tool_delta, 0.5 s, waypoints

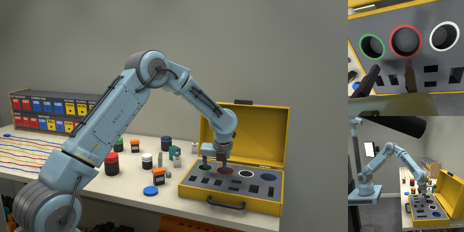R 169 463 945, 7 97 25, 95 1 -31, 59. Base. Camera 544, -1 27 96, 100 2 0

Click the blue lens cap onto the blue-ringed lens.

R409318475506526483506 B500500500
